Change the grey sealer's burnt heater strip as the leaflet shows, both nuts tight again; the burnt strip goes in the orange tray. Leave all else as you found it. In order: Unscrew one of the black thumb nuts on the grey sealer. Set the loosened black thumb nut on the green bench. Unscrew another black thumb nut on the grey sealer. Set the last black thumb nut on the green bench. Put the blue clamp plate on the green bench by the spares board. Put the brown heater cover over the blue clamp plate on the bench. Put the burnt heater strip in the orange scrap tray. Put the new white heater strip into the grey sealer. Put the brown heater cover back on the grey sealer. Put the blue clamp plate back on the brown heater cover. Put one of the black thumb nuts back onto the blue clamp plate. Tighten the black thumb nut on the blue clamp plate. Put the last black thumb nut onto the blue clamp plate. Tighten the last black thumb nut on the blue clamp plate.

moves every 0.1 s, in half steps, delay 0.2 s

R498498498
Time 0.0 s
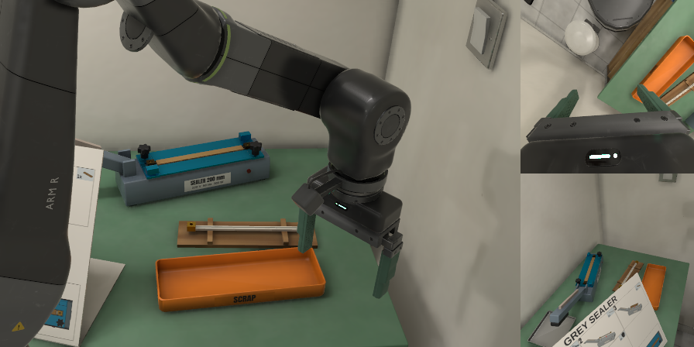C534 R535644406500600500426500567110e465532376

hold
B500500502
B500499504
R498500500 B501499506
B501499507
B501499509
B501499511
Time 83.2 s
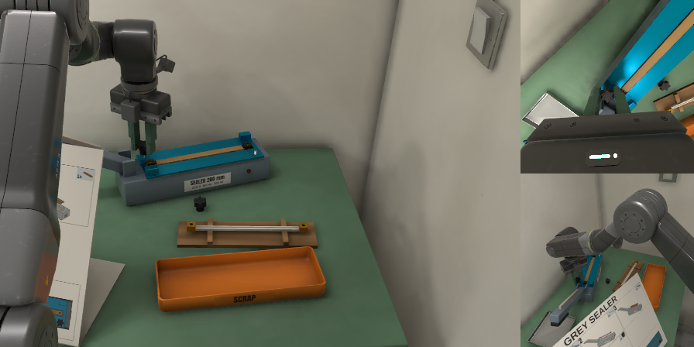C534 R452676526500600501591500458024e437572446

R502490498
R502492498
hold
hold
R515488490500512500500
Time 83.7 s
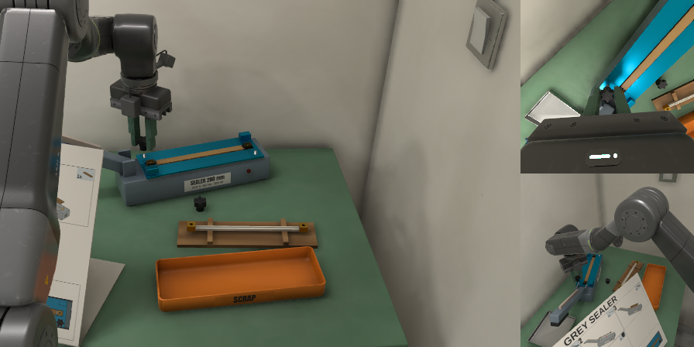C534 R452674526500600501591500458024e437572445

R533476477500528500500
R550470454500554502500
R555472433500582500500
R544488417498600500500
R525508409498608500500
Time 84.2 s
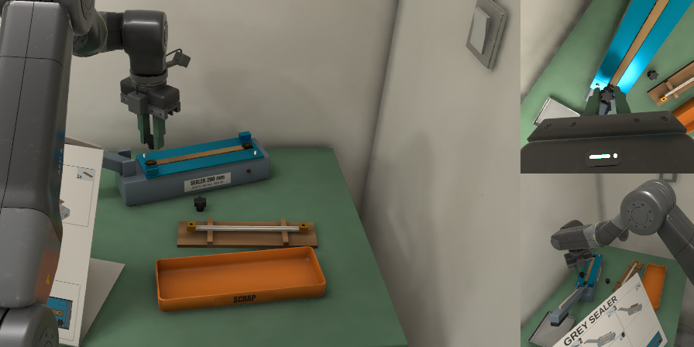C534 R458670522500600501578500438024e441567442

R505530412500612500500
R490546419500612498500
R475564429498612500500
R465574439500606500500
R465572453500582500500
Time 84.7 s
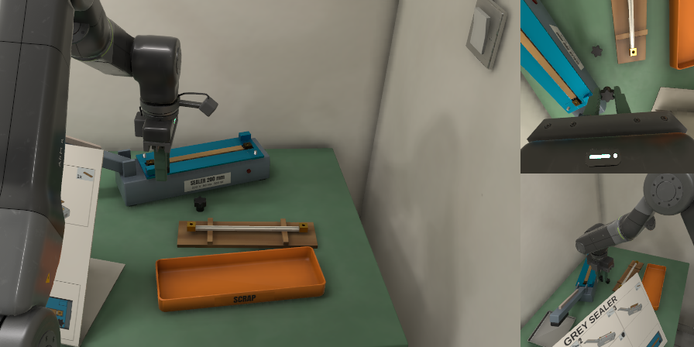C534 R463677497500600500476500403024e443556431

R469562470500554500500
R484546484500526500500
R495526493500508500512
R500510498
hold
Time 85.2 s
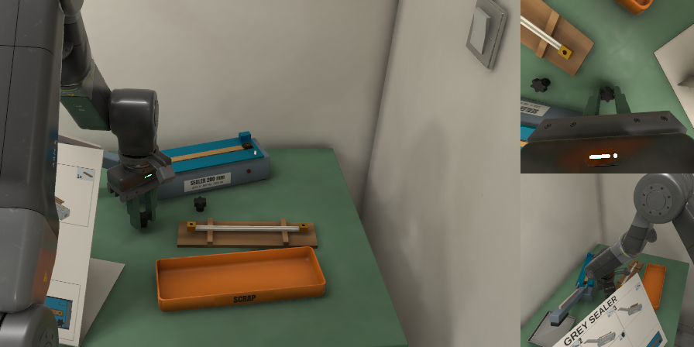C534 R456694488501600500428500430024e439560436

hold
R502498498
hold
hold
hold
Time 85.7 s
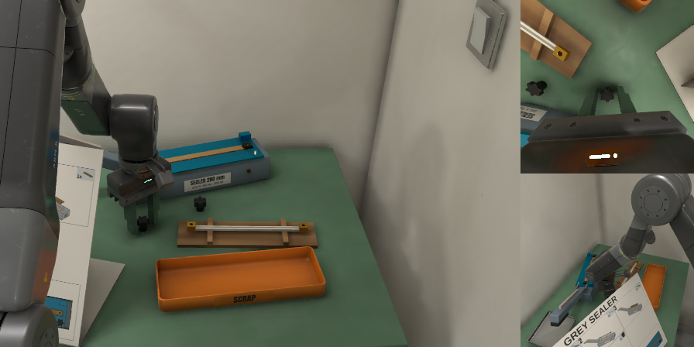C534 R456695488500600500428500431036e439560436

R500484498
R500468498
R502460500500504502500
R503456504500514502540
R509438519500540500540
R515424534500570500540
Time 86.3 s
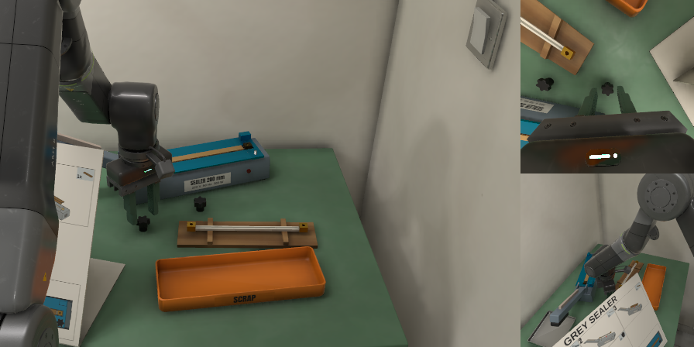C534 R456686488500600500425500434036e440556432

R521422547500594500540
R525432559500608500540
R526446567500614500540
R529462573500616500500
R534482582500614500500
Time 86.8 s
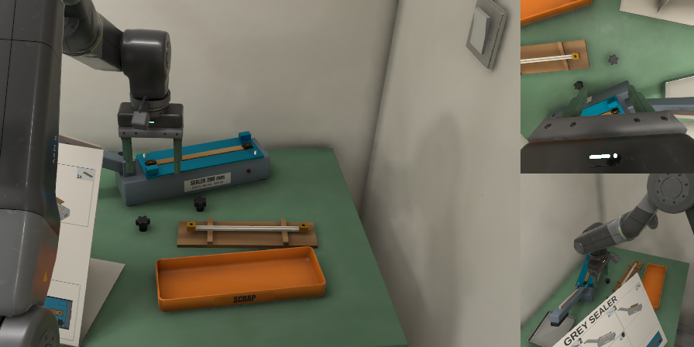C534 R462668503500600500402500518095e442555430

R535500586500610500500
R532522576500592500500
R525538561502570500500
R515536534502538500500
R505524509502512500500
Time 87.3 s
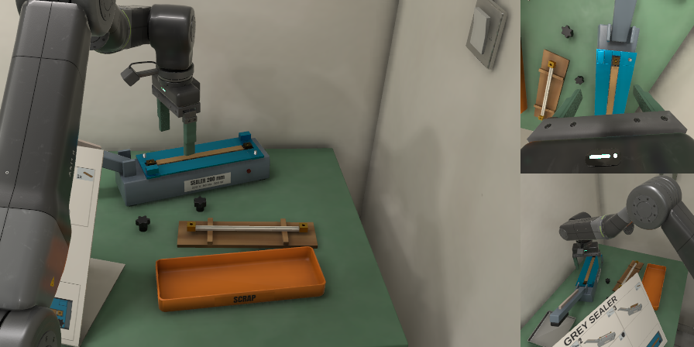C534 R470669523500600499451501587095e446567442

R500510498
R499502496
hold
hold
R500508498
R500520498
